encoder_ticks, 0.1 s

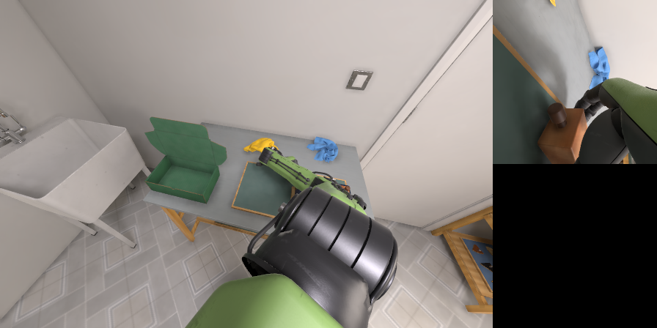R joints -1 47 73 -96 58, 269 -617 40, -61 -10 -79, 16 -99 0, 76, tips 15 1 124, 24 92 126, 7 92 126, -10 40 66. Torso joints 770. Base. Head -49 49. Camera 102 -59 723, 44 -50 -75, -75 -66 0
2042,2580,2883,953,2708,76,15,1,124,24,92,126,7,92,126,-10,40,66,770,0,0,2048,1494,2602

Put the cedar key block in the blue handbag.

2043,2581,2877,959,2707,66,15,7,124,24,89,126,7,87,126,-10,40,66,770,0,0,2048,1494,2602
